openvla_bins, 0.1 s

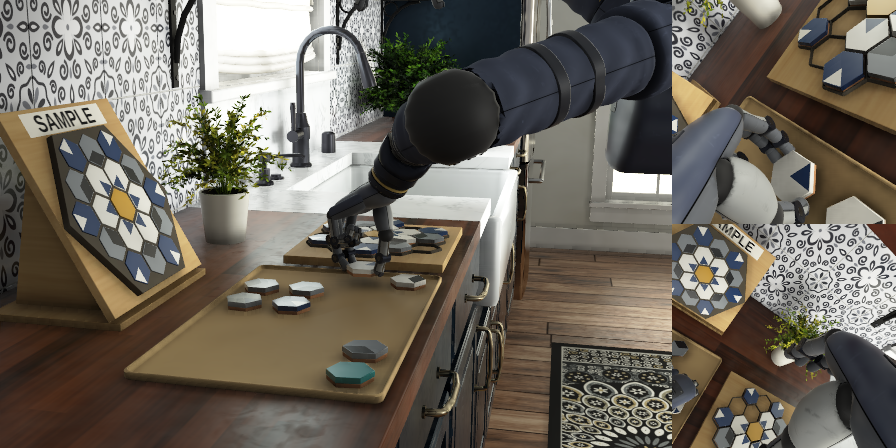R 91 -327 1295, 0 98 21, -96 -6 28, 96, tips 15 -12 123, 21 106 124, 4 106 125, -13 107 122, -28 104 102. L 40 58 1310, 0 98 21, 76 14 -64, 42, tips 15 -18 124, 24 -74 126, 6 -74 125, -10 -40 64, -21 -39 58. Camera 1283, 0 -98 -21

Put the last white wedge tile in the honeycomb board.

128 128 128 128 128 128 255 128 128 128 128 128 128 128 128 128 128 128 128 128 128 128 127 121 136 126 129 127 70 128 128 128 128 128 128 128 129 128 128 128 127 128 128 128
